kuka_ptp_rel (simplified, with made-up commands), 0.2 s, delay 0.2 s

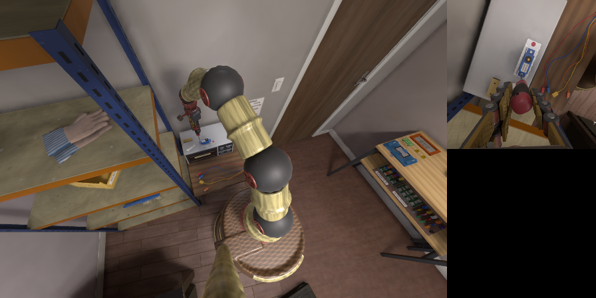R joints -14 28 29 77 0 46 79, 658 160 207, -1 -1 -100, -90 -43 1, 29. Torso joints 440. Base. Camera 43 174 1003, 46 -15 -88, -30 -95 0

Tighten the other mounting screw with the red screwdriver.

PTP_REL {A1 0.05, A2 -0.32, A3 0.19, A4 0.30, A5 0.28, A6 -0.68, A7 -24.91}
GRIP(20.0)
